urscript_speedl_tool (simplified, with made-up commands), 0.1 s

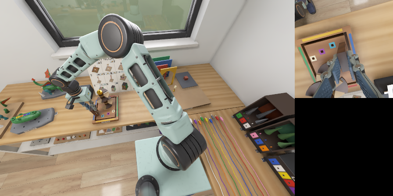R -369 580 319, 0 100 1, -99 0 -17, 17. Base. Head -10 55. Camera 1480, 0 82 57, 100 0 0

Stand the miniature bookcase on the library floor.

speedl(in_tool([-0.002, 0.001, 0.039, 0.00, 0.00, 0.00]), a=5)
rq_move(238)
set_base([0.000, 0.000, 0.00])
set_head([0.00, 0.00])
